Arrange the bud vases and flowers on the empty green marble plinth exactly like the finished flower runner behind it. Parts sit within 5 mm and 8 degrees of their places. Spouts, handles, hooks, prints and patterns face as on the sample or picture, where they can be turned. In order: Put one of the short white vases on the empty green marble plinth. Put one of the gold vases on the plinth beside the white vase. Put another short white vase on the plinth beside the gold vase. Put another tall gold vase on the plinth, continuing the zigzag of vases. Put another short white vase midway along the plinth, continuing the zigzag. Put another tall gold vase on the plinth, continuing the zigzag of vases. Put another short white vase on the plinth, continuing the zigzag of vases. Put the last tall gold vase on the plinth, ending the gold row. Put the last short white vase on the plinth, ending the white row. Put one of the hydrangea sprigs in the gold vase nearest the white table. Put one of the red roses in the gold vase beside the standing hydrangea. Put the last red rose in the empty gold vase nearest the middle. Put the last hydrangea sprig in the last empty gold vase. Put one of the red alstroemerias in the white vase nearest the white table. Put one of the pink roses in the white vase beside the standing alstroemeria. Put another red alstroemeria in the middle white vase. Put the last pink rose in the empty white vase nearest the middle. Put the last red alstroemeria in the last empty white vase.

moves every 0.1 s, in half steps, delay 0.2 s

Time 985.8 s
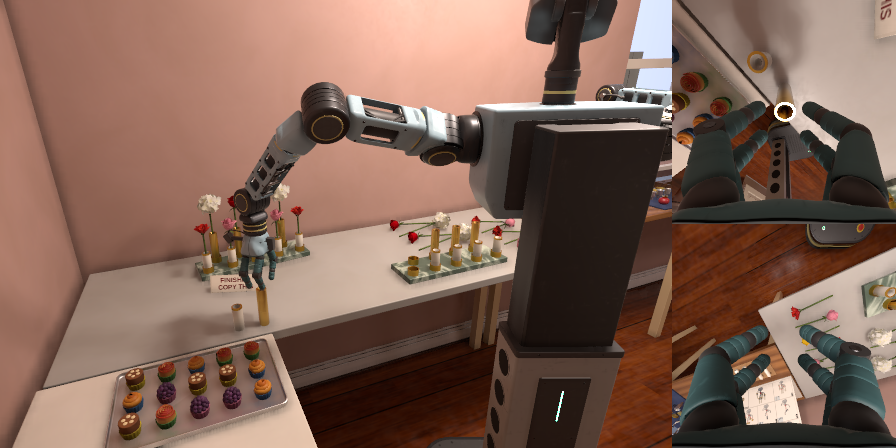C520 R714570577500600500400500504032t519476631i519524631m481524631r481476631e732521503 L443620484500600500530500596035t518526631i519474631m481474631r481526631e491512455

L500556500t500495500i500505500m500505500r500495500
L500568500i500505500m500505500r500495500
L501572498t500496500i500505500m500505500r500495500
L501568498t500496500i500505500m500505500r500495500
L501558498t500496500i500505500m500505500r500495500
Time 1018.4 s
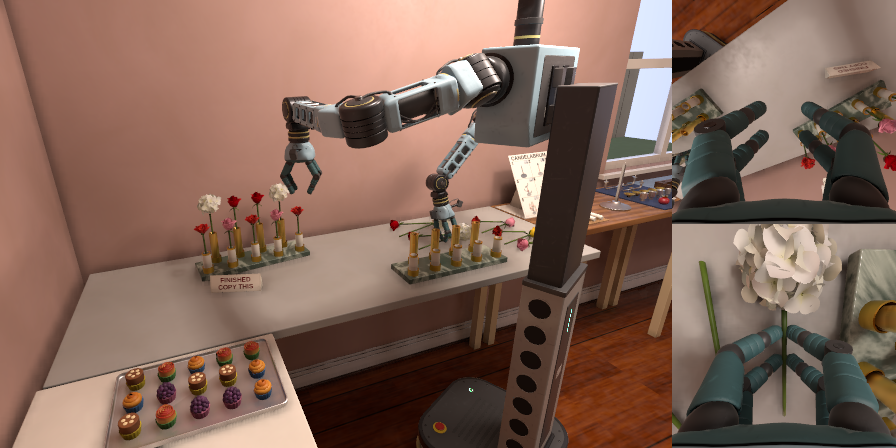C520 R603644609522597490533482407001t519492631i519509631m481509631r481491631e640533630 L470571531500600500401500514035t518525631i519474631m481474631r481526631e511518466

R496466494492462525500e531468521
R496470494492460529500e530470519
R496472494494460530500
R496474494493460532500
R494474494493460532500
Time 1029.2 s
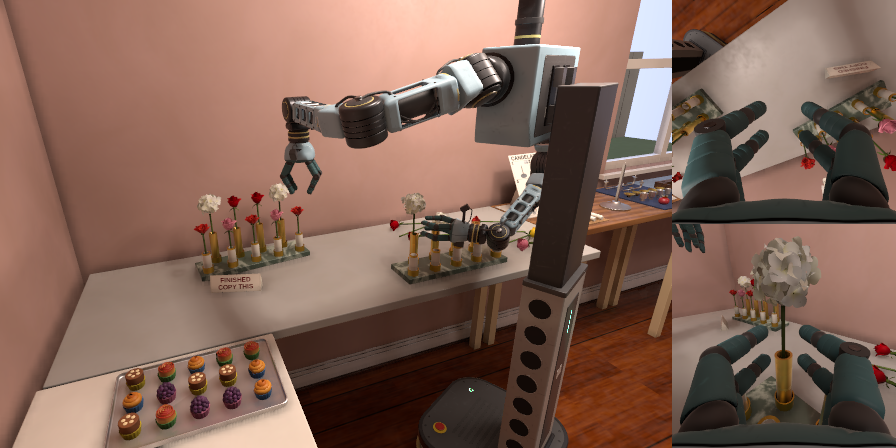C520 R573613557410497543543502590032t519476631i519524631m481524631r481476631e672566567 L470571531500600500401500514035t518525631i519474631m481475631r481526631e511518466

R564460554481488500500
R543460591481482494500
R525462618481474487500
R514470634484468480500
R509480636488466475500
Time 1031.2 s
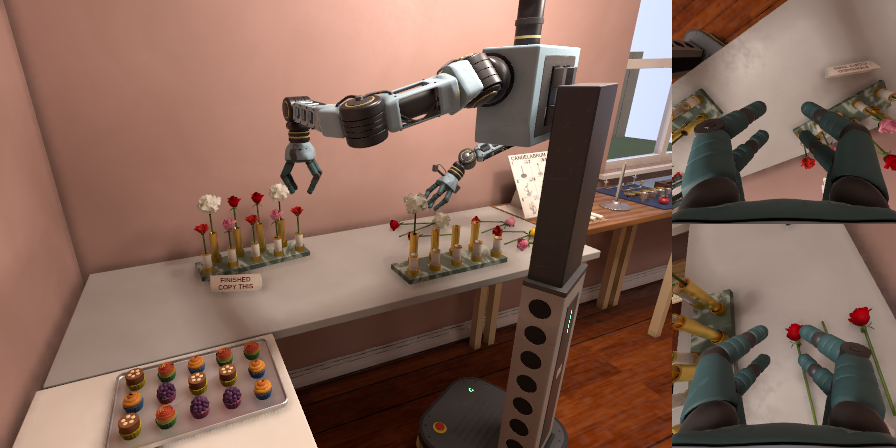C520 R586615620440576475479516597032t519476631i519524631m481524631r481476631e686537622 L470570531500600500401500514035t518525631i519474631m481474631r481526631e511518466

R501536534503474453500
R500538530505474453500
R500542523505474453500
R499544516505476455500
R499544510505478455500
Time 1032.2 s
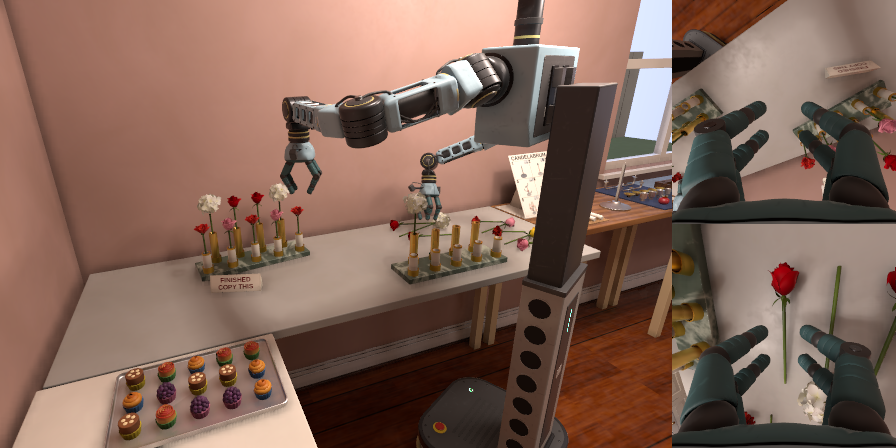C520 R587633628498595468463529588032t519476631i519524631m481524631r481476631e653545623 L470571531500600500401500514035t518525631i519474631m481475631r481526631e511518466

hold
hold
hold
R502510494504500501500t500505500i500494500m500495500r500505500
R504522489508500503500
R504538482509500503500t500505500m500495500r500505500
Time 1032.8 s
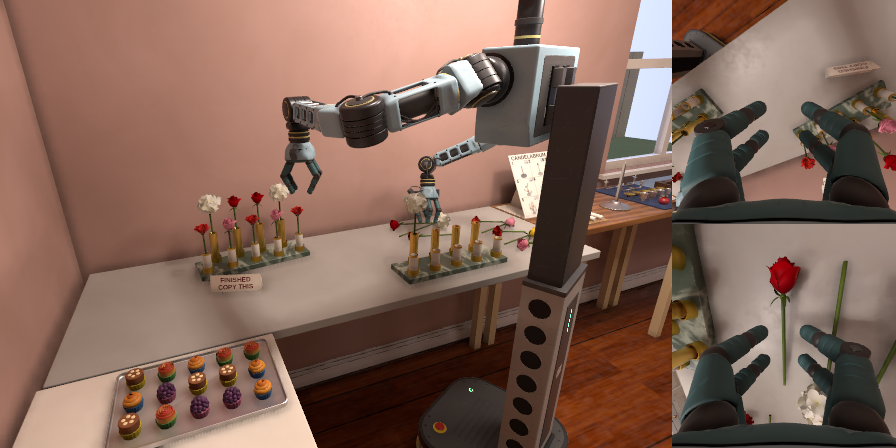C520 R587634628499595469463528588032t519476631i519524631m481524631r481476631e652546623 L470571531500600500401500514035t518525631i519474631m481475631r481526631e511518466

R503548478509500503500t500505500i500494500m500495500r500505500
R503556478t500505500i500494500m500495500r500505500
R502556482t500505500i500494500m500495500r500505500
R501546485504500501500t500505500i500494500m500495500r500505500
R501534490t500505500i500494500m500495500r500505500
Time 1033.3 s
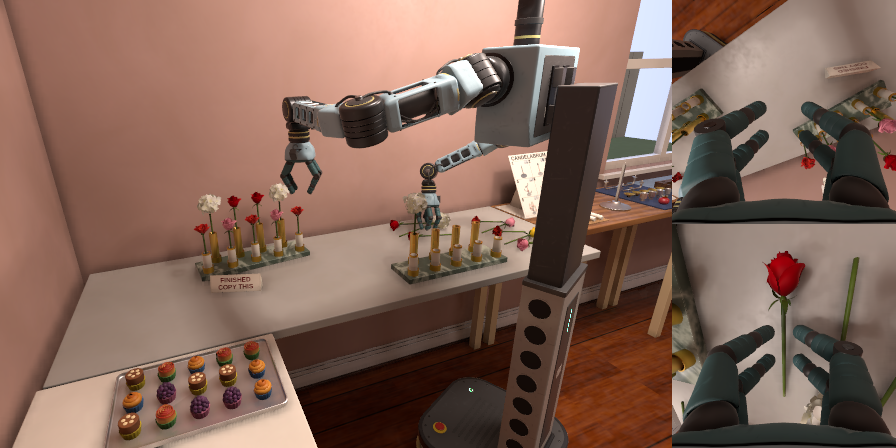C520 R587643625498596474462523590015t519484631i519515631m481517631r481483631e650549619 L470570531500600500401500514035t518525631i519474631m481474631r481526631e511518466

R503520492t500505500i500494500m500495500r500505500
R503510497t500505500i500494500m500495500r500505500
Rt500501500i500499500m500495500r500505500
Rm500495500r500501500
Rt500504498i500493497m500496498r500504498
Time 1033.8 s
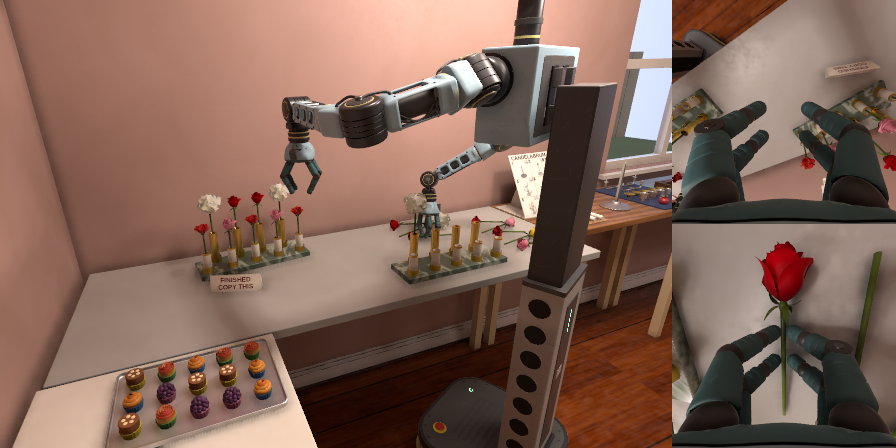C520 R587648623497597475462522590003t519490632i519509632m481510631r481490631e648551617 L470571531500600500401500514035t518525631i519474631m481475631r481526631e511518466

R503496499t500508497i500488495m500492496r500509496
R503476499m500493496
R503454499499500502500i500490496
R501432496496500511500t500506498
R499420489492500525500
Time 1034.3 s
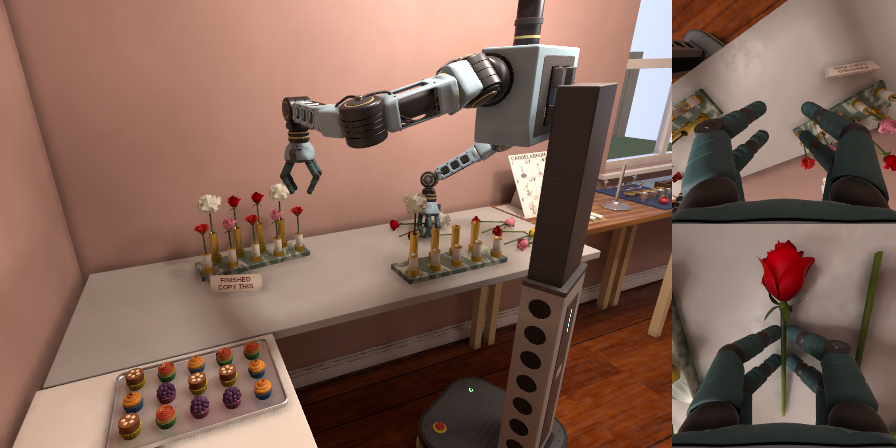C520 R587646623497597475462522590001t519491631i519509632m481509631r481491631e650550619 L470571531500600500401500514035t518525631i519474631m481475631r481526631e511518466

R499420485488502536500
R498424480485502544500
R498428476484504547500
R494430473484506547500
R493432470484510547500
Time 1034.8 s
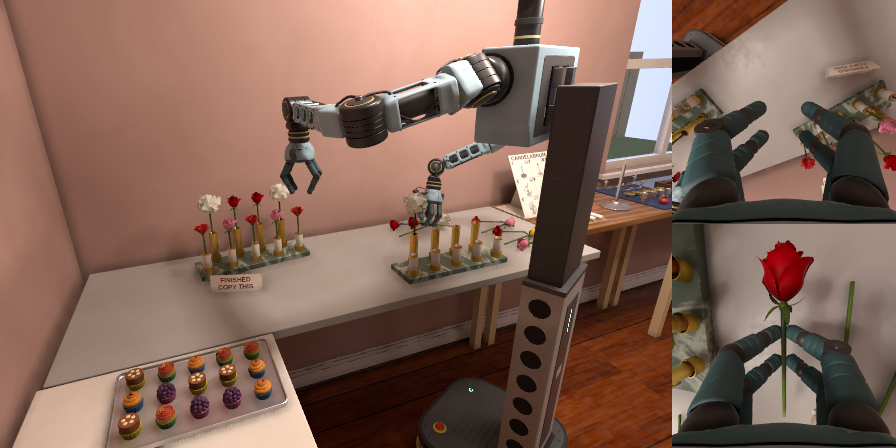C520 R586632621479593470459520589001t519491631i519509632m481509631r481491631e666545623 L470571531500600500401500514035t518525631i519474631m481475631r481526631e511518466

R493434466484514547500
R492434461484516547500
R491434457484518547500
R490436454486522548500
R489436452486526546500
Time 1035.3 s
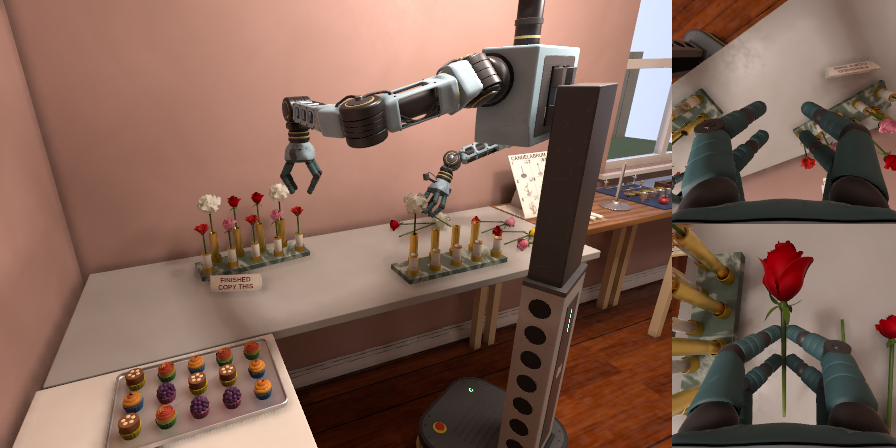C520 R583619614449578464460516590001t519491631i519509632m481509631r481491631e680541622 L470571531500600500401500514035t518525631i519474631m481475631r481526631e511518466

R488438447487528544500
R490438444488530542500
R490440442491532539500
R491442440493536538500
R494442437496538537500
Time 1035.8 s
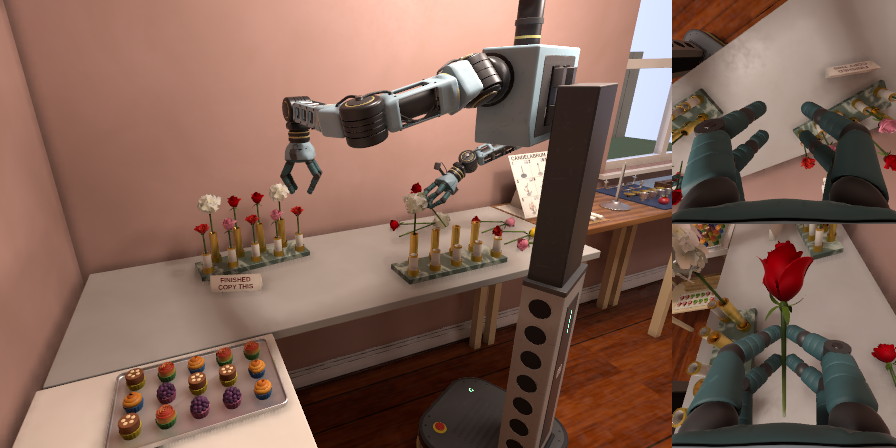C520 R580606604423555469472514595001t519491631i519509632m481509631r481491631e691539617 L470571531500600500401500514035t518525631i519474631m481474631r481526631e511518466

R495444435498540535500
R497446434501540534500e545542393
R499448434504542533500e542548371
R503450436507542530500e534542368
R505452436509544529500
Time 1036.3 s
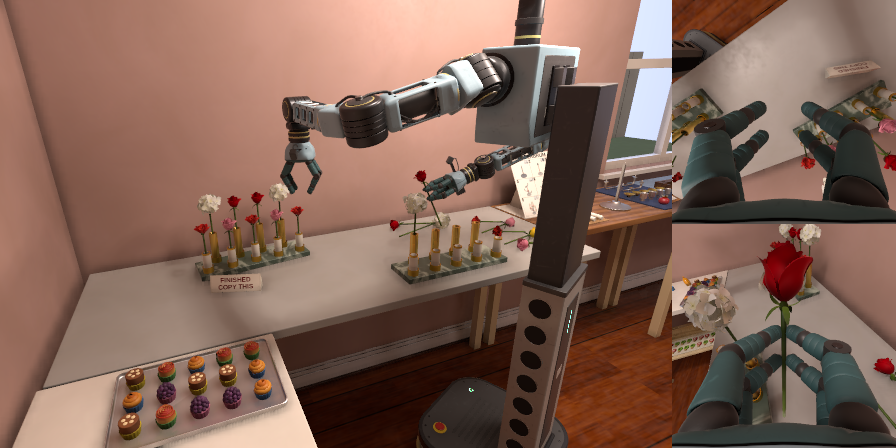C520 R578594590406532493496511599001t519492631i519509632m481509631r481491631e700544601 L470570531500600500401500514035t518525631i519474631m481475631r481526631e511518466

R507456435512544527500
R511460436512544525500
R514464435514542526500
R518470436517540525500
R520478435516536520500
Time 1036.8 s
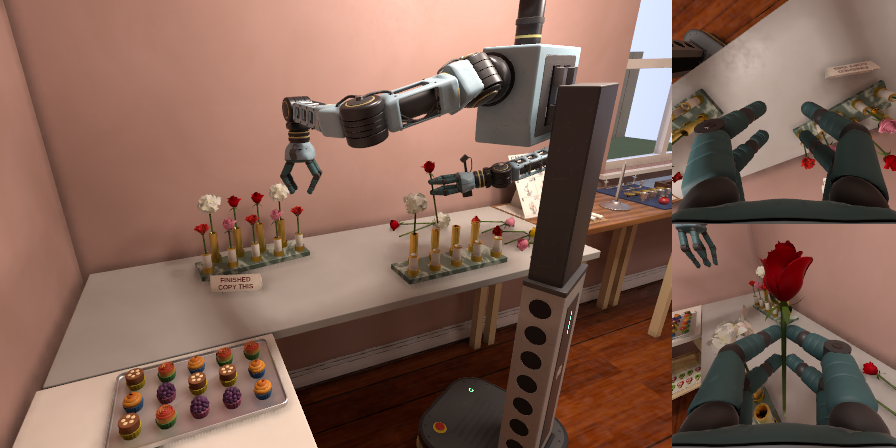C520 R579586580403516521522506597001t519492631i519509632m481509631r481491631e703550580 L470571531500600500401500514035t518525631i519474631m481475631r481526631e511518466

R521486439516530516500
R519502451511520512500
R513516468
R508518484503504503500
R504512493
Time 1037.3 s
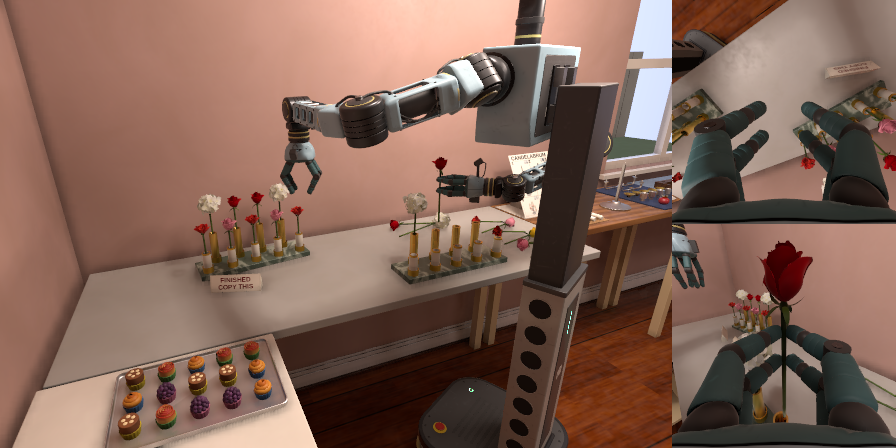C520 R583583568409501542542500591001t519492631i519509632m481509631r481491631e699553569 L470571531500600500401500514035t518525631i519474631m481475631r481526631e511518466

R503506497
hold
hold
hold
R499502504501500503500
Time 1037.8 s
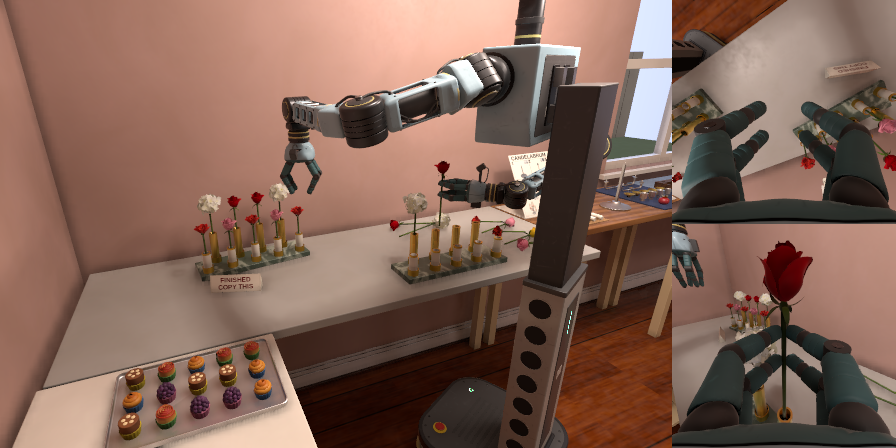C520 R583585567410500543543500590001t519492631i519509632m481509631r481491631e698554568 L470571531500600500401500514035t518525631i519474631m481475631r481526631e511518466

R496506505501500504500
R494508506502500505500
R492510506502500505500
R494518504
R499528502
R502550501
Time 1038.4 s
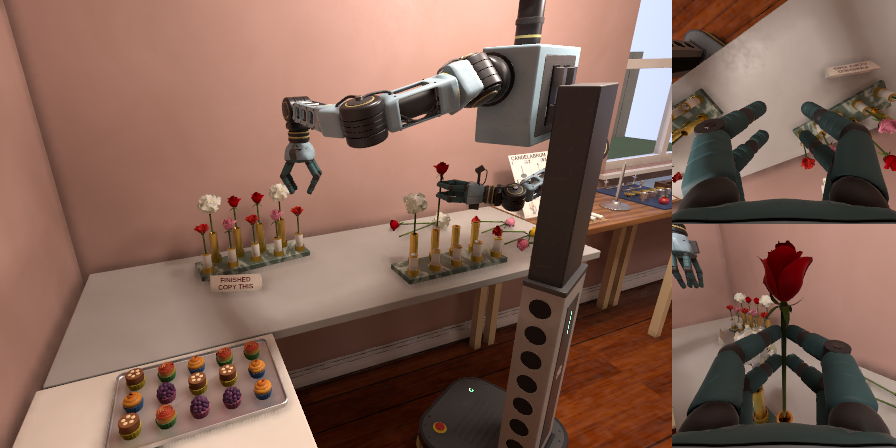C520 R582586568410497543543500590001t519492631i519509632m481509631r481491631e696556569 L470571531500600500401500514035t518525631i519474631m481475631r481526631e511518466

R504568499
R502584501
R502590501
R502592501
R504588499
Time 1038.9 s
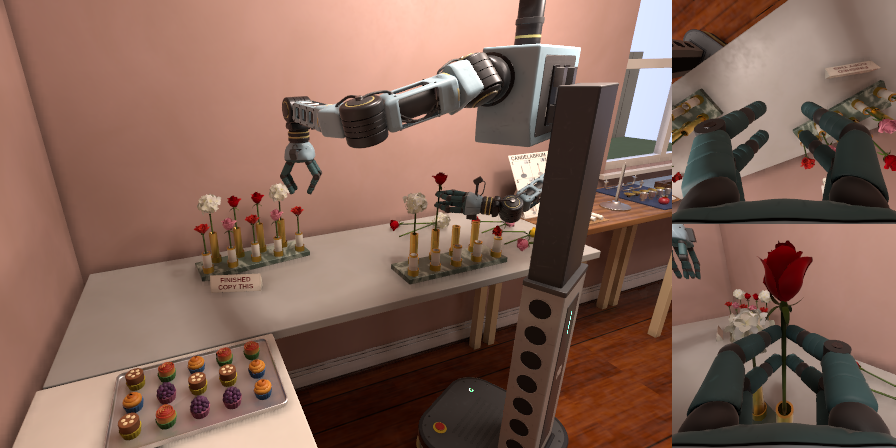C520 R581598568410496543543500590001t519492631i519509632m481509631r481491631e690560570 L470571531500600500401500514035t518525631i519474631m481475631r481526631e511518466

R504572499
R504550499
R502528501
hold
hold
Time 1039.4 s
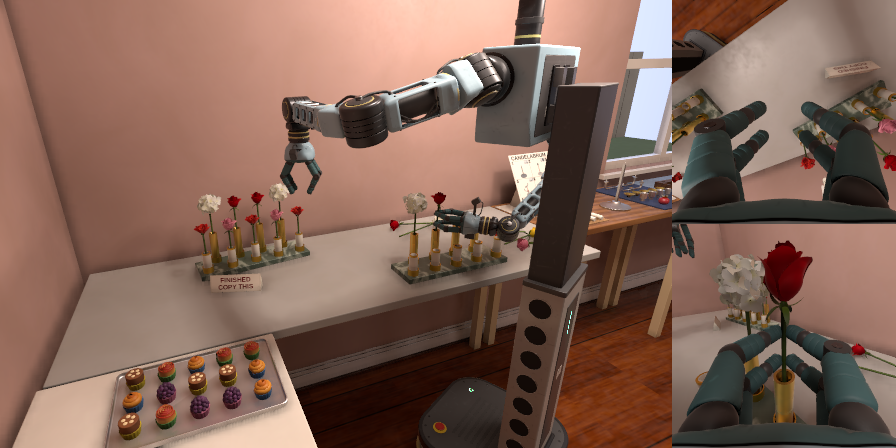C520 R581613568410496543543500590001t519492631i519509632m481509631r481491631e682563569 L470571531500600500401500514035t518525631i519474631m481474631r481526631e511518466

hold
R503500499
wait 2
R504500499t500503499i500495498m500497499r500504498
Rt500499500i500501500m500501500r500499500
R507500498t500498500i500502500m500502500r500498500
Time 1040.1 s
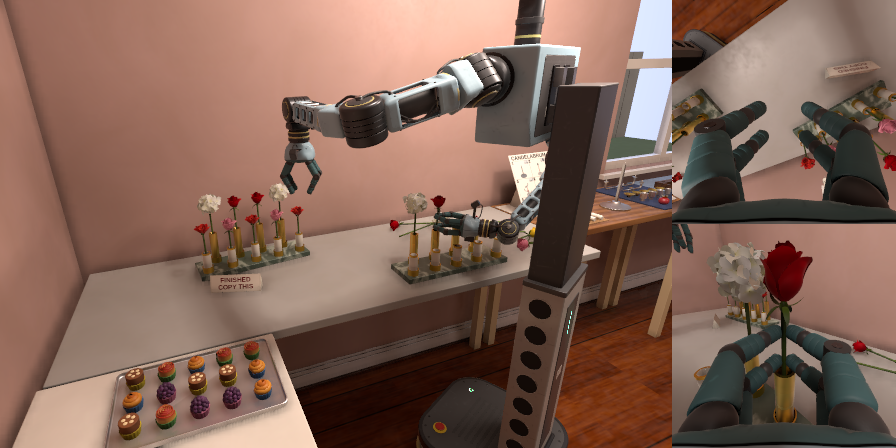C520 R581614568410497543543500590001t519491631i519509632m481509631r481491631e682563569 L470571531500600500401500514035t518525631i519474631m481475631r481526631e511518466

R510498497t500496500i500504500m500504500r500496500
R523498489t500490500i500511500m500510500r500490500
R537498483t500486500i500514499m500513500r500487500
R551500475
R556498471i500506499
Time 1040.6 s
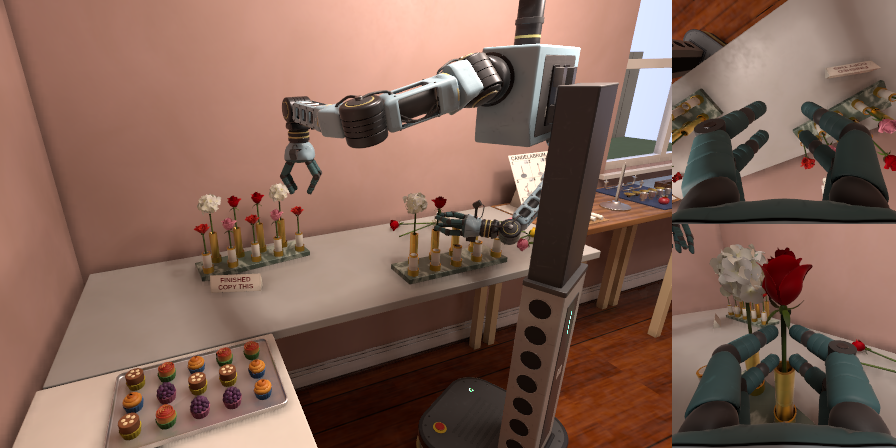C520 R584614567410497543543500590020t519482632i519518632m481518631r481483631e683563569 L470571531500600500401500514035t518525631i519474631m481475631r481526631e511518466

R565492469502494501500t500498500
R575486473506484502500
R578478489510472501500
R576472507515464501500
R568468530520458498500
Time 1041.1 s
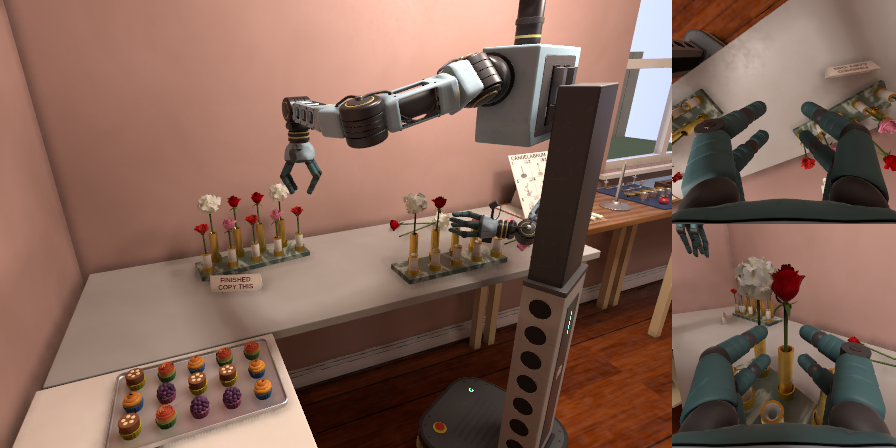C520 R598611561406496534534497594032t519476631i519524631m481524631r481476631e691559571 L470571531500600500401500514035t518525631i519474631m481474631r481526631e511518466

R562466547522456497500
R551464566525456496500
R542464580527458494500
R531468595530460491500
R519474606533462490500
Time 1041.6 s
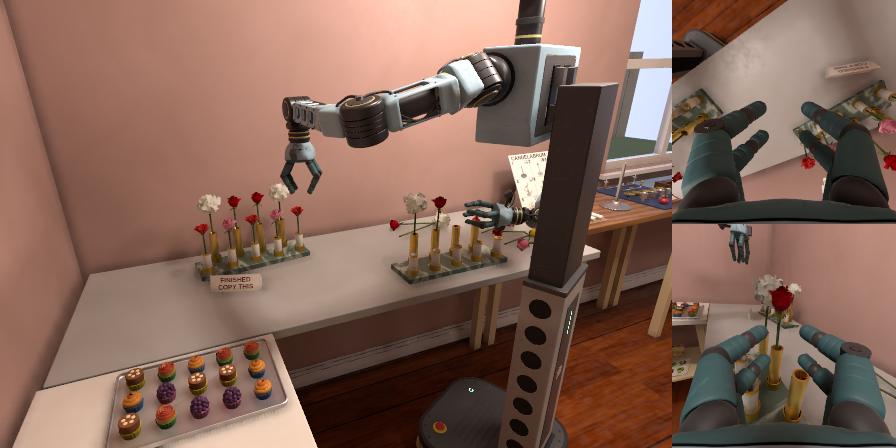C520 R608605570400496507508483598032t519476631i519524631m481524631r481476631e701547593 L470571531500600500401500514035t518525631i519474631m481475631r481526631e511518466

R507482616534466486500
R493488625537472483500
R480496628537480477500
R469504629539486473500
R459512626536494468500
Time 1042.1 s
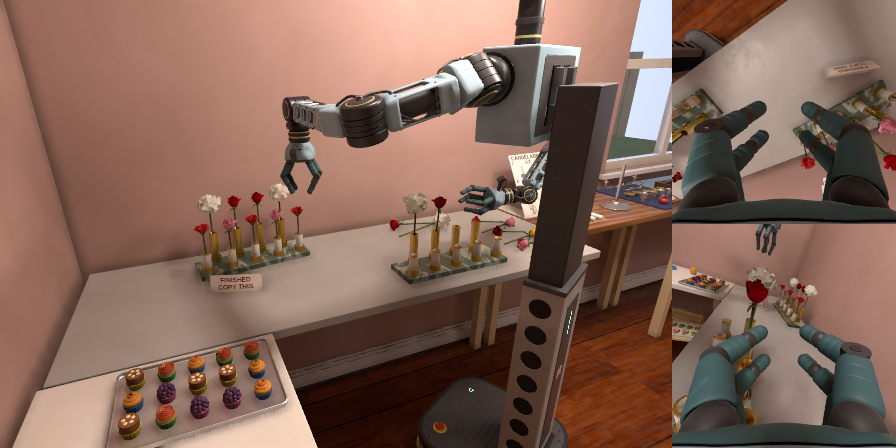C520 R608602595402510484481459589032t519476631i519524631m481524631r481476631e701533612 L470571531500600500401500514035t518525631i519474631m481474631r481526631e511518466

R454518622535500465500
R453522613530506462500
R452524604529512459500
R453528594523516457500
R454528586521520457500
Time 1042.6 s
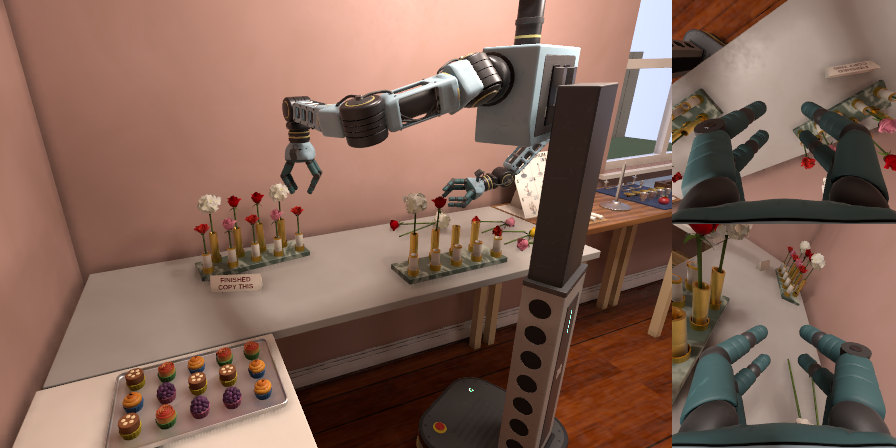C520 R599607618408537490470446579032t519476631i519524631m481524631r481476631e698528619 L470571531500600500401500514035t518525631i519474631m481475631r481526631e511518466

R456530578517522455500
R457530570515522455500
R459530564511524455500
R462530561509524455500e465558486
R464532555507526456500e455564485
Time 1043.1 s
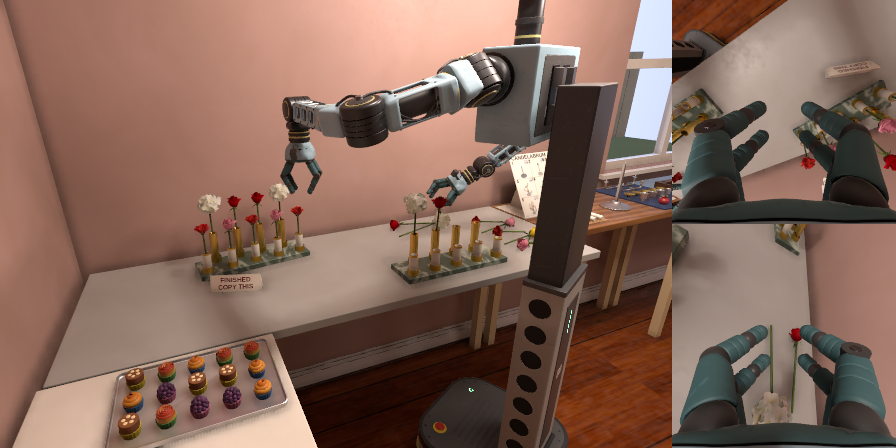C520 R590614634423563508465448578032t519476631i519524631m481524631r481476631e693532620 L470570531500600500401500514035t518525631i519474631m481475631r481526631e511518466

R465532552505526455500e443564487
R467534548503526454500
R468536544501526454500
R469536540500528456500
R470538538498528455500e399538504
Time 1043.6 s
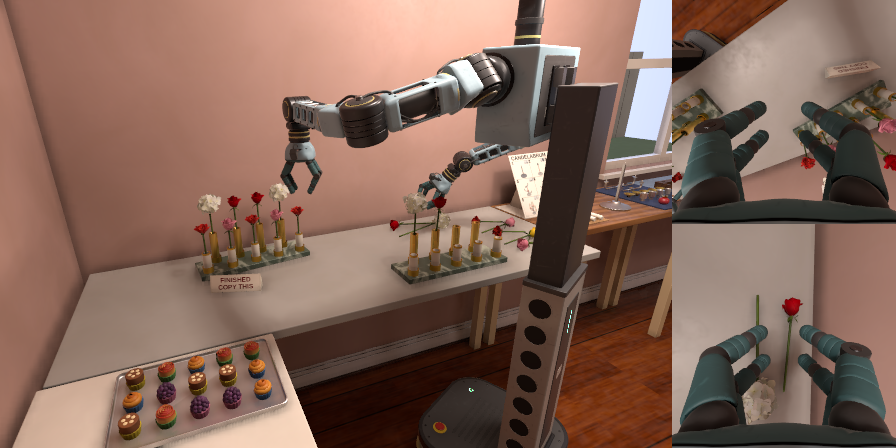C520 R584621644445581520464456582032t519476631i519524631m481524631r481476631e682544618 L470570531500600500401500514035t518525631i519474631m481474631r481526631e511518466

R471540535498526457500
R474542533496524461500
R476544528497518472500
R480544523498512482500
R489534515
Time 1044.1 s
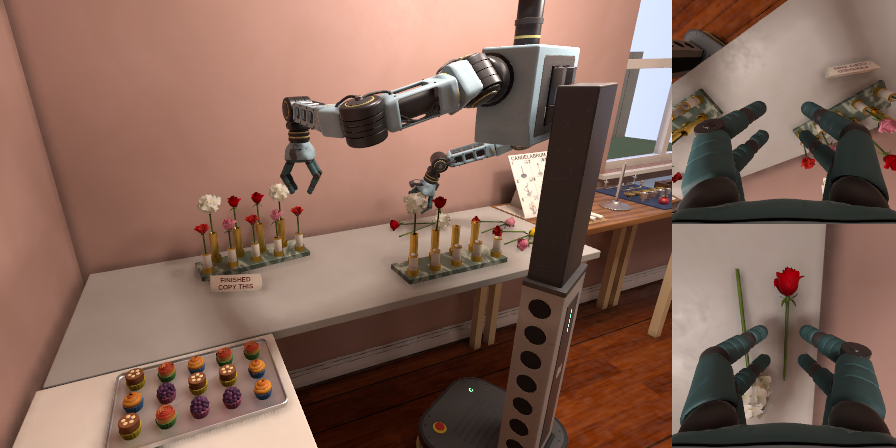C520 R578630651473593525468467589032t519476631i519524631m481524631r481476631e662550618 L470571531500600500401500514035t518525631i519474631m481474631r481526631e511518466

R496520507
R499508502
hold
hold
hold
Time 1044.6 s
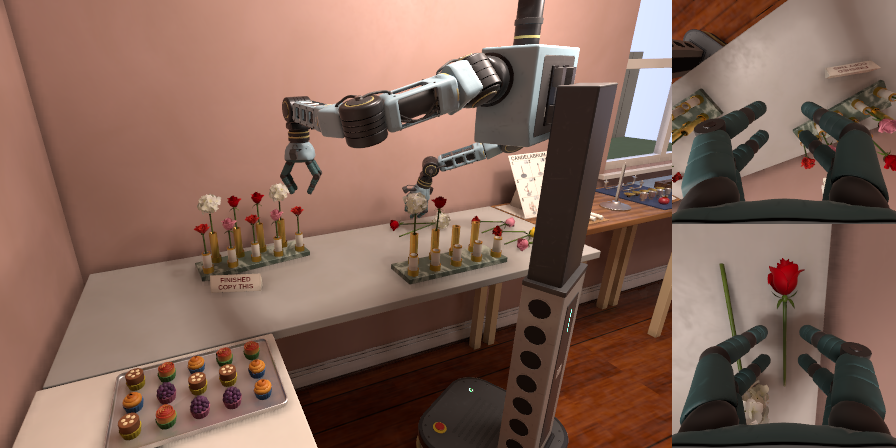C520 R577634653477594525469468590032t519476631i519524631m481524631r481476631e656552617 L470571531500600500401500514035t518525631i519474631m481475631r481526631e511518466

R501510504t500506500i500495500m500495500r500505500
R497522508501502498500
R494538511t500506500r500505500
R491548514t500506500i500495500m500495500r500505500
R490552516t500506500i500495500m500495500r500505500
R490552516t500506500i500495500r500505500
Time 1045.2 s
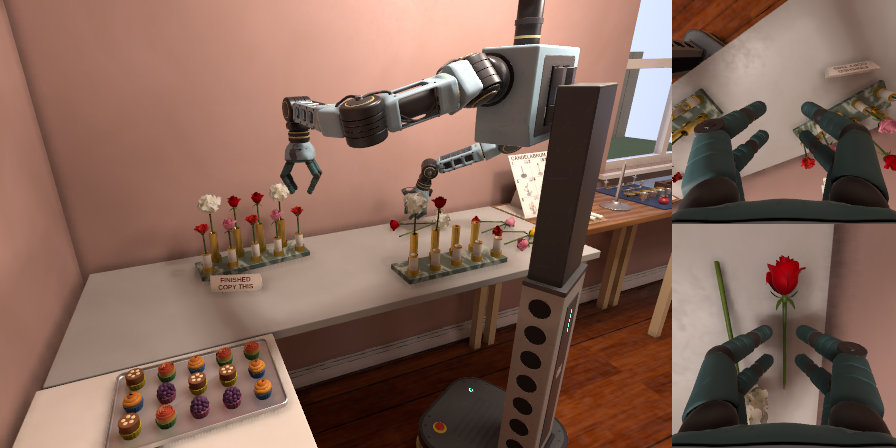C520 R576639655478594525469469590022t519482631i519520631m481520631r481481631e651553616 L470571531500600500401500514035t518525631i519474631m481474631r481526631e511518466

R492544512t500506500i500495500m500495500r500505500
R496532507t500506500i500495500m500495500r500505500
R499518504t500506499i500495500r500505500
Rt500506499i500495500m500495500r500505500
Rt500501500i500501500m500495500r500505500
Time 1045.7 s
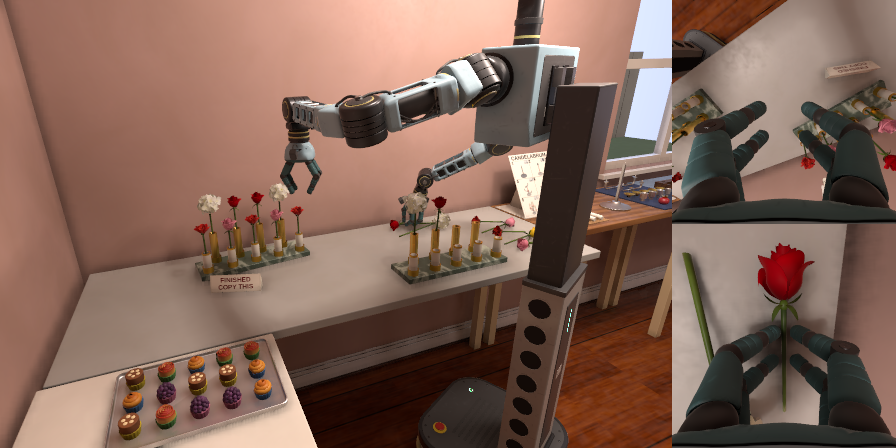C520 R574648657478594525469469590005t519491632i519512631m481513631r481488631e642553613 L470571531500600500401500514035t518525631i519474631m481475631r481526631e511518466

Rm500501500r500505500
Rt500503499i500497499m500498499r500502499
R502496501t500506498i500490497m500492497r500506497
R502478501t500507497i500488496m500489496r500507496
R503454499501500504500i500490496m500490496
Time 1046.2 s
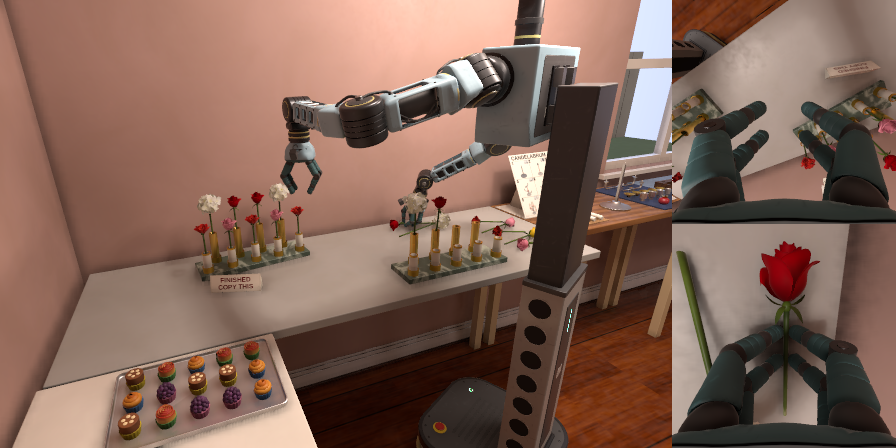C520 R574648657478594526469468590003t519493631i519512631m481512631r481492631e641553613 L470571531500600500401500514035t518525631i519474631m481475631r481526631e511518466

R504434495499496516500
R506424489499494529500m500492497e595496520
R504422482497490541500
R504422476495488547500
R502424469493488551500
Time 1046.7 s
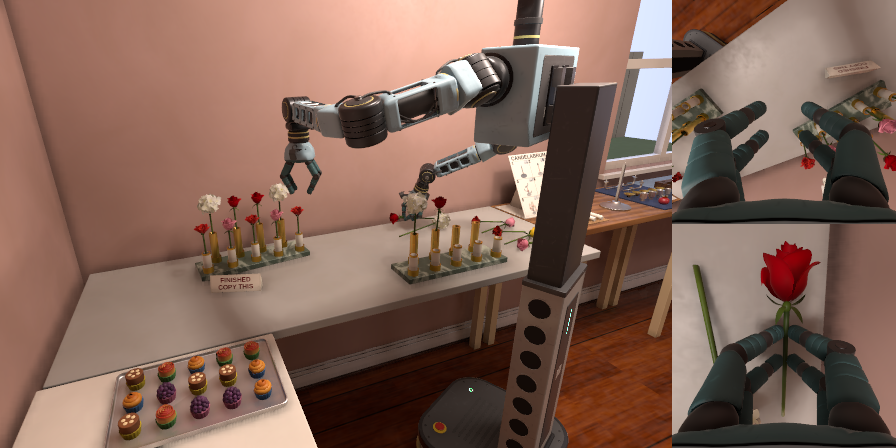C520 R573639657469592525471466589002t519493631i519511631m481510631r481492631e655552616 L470571531500600500401500514035t518525631i519474631m481474631r481526631e511518466

R500426462491488550500
R498426455491490552500
R498426449489490551500
R498428442488492553500
R501428435486492552500
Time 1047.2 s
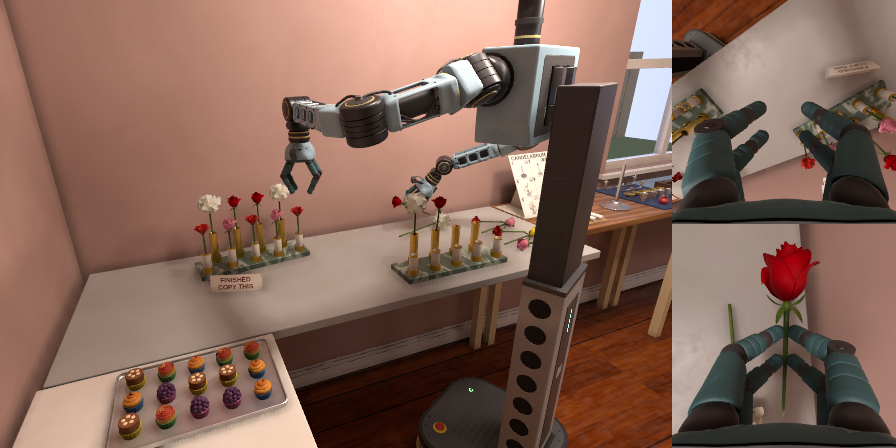C520 R572622649437576516477461589002t519493631i519511631m481510631r481492631e673548617 L470571531500600500401500514035t518525631i519474631m481474631r481526631e511518466

R501428429484494552500
R501428422484496552500
R502426414483498551500
R504424406481500550500
R510422398479502550500e534472501
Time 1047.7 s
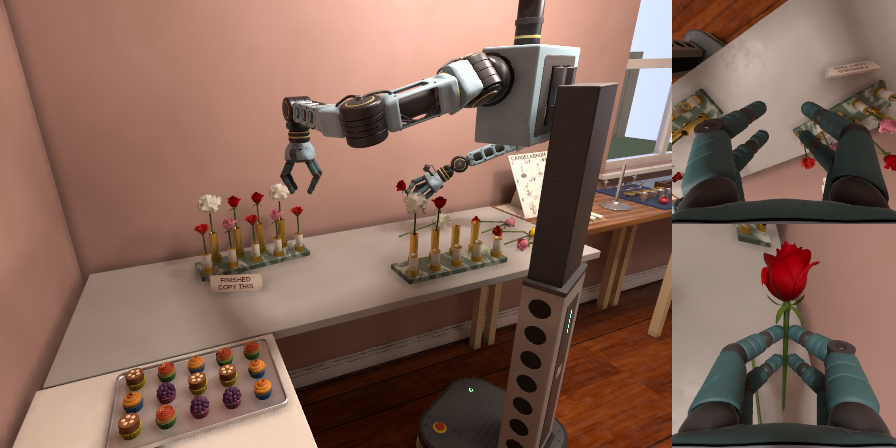C520 R572609637416554508485463592002t519493631i519511631m481510631r481492631e685542618 L470571531500600500401500514035t518525631i519474631m481475631r481526631e511518466

R514418391477506549500e535484489
R520416386476510547500
R527414384474514544500
R534414383476520540500
R544416382477524537500
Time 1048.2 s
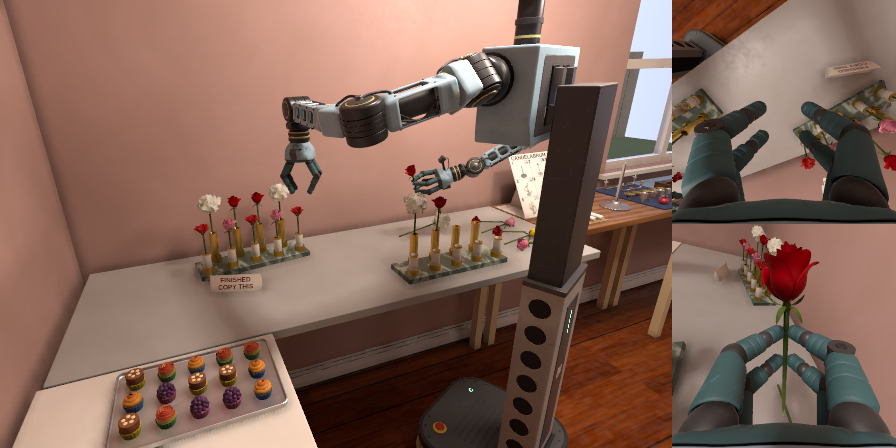C520 R573593616403525505499474597001t519493631i519511631m481510631r481492631e693539615 L470571531500600500401500514035t518525631i519474631m481475631r481526631e511518466

R555424381479530531500
R567436383480534527500
R579456385484540522500
R588480391486544516500
R592510403489546513500
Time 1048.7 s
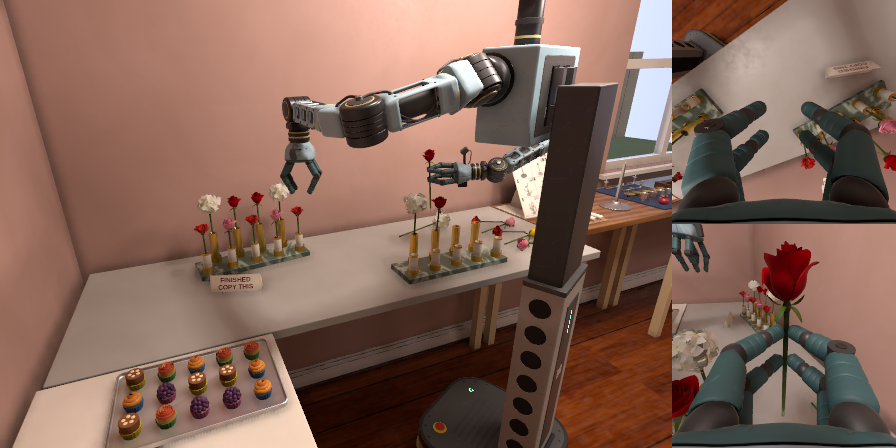C520 R585577591403504523523493597001t519493631i519511631m481510631r481492631e702541602 L470571531500600500401500514035t518525631i519474631m481475631r481526631e511518466

R587534418492544510500
R573544436496534507500
R553544455497522503500
R534532474
R522522486
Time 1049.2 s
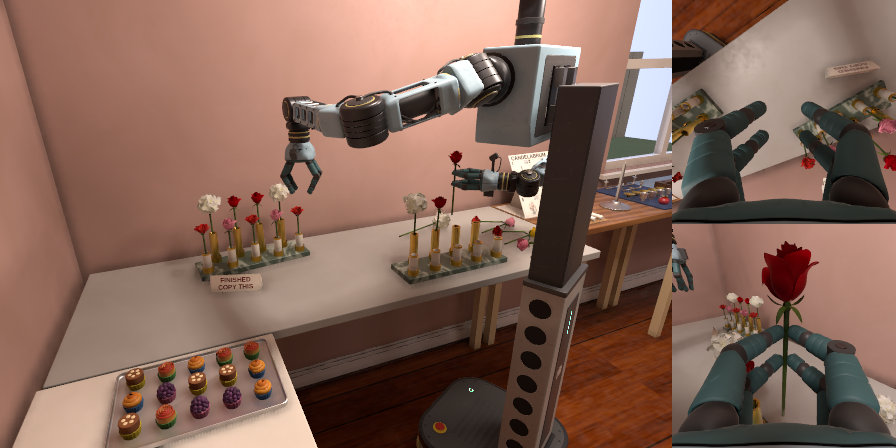C520 R600582576412500548548500588001t519493631i519511631m481510631r481492631e706545585 L470571531500600500401500514035t518525631i519474631m481475631r481526631e511518466

hold
hold
hold
hold
R500504500503502499500
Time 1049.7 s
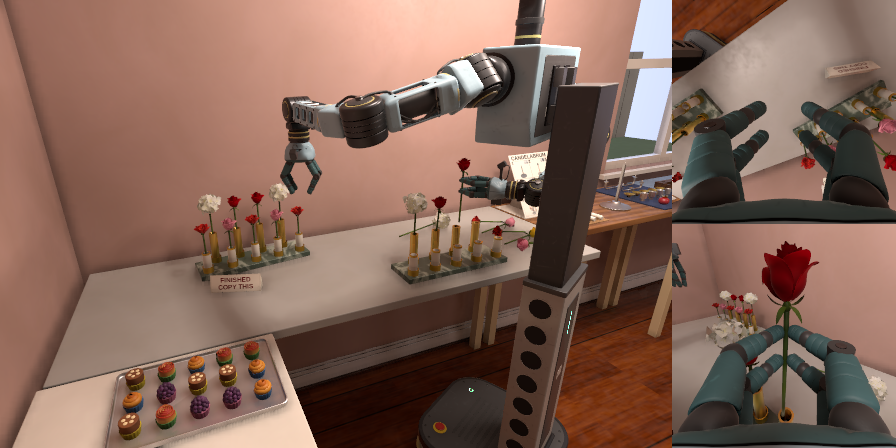C520 R603585574413501549549500587001t519493631i519511631m481510631r481492631e706546583 L470571531500600500401500514035t518525631i519474631m481475631r481526631e511518466

R497510503504502499500
R496512505507500498500
R496514505
R499520504504500499500
R500530500
R503550499
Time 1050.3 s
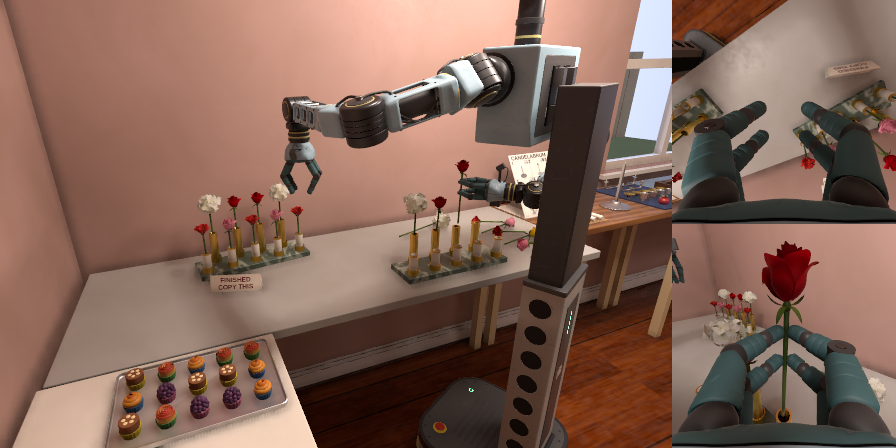C520 R602587575413500550550497587001t519493631i519511631m481510631r481492631e705547583 L470571531500600500401500514035t518525631i519474631m481475631r481526631e511518466

R503570499
R503584499
R502590501
R502592501
R502588501
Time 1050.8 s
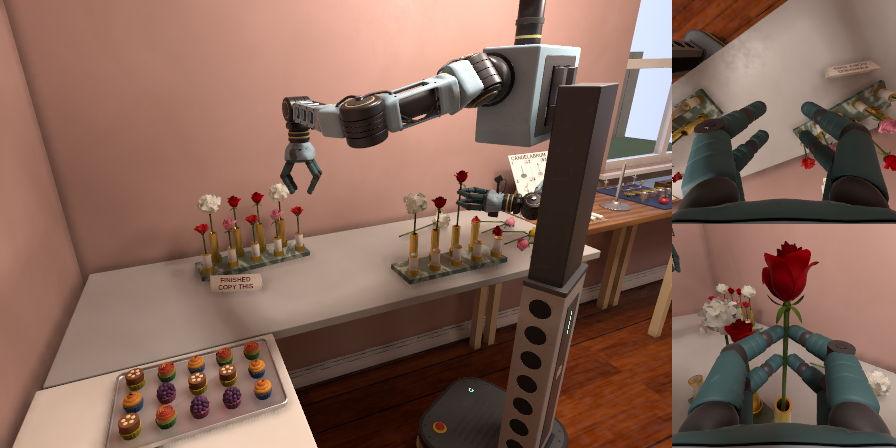C520 R601600575413499550550496587001t519493631i519511631m481510631r481492631e699553579 L470571531500600500401500514035t518525631i519474631m481475631r481526631e511518466

R503572499
R503552499
hold
hold
hold
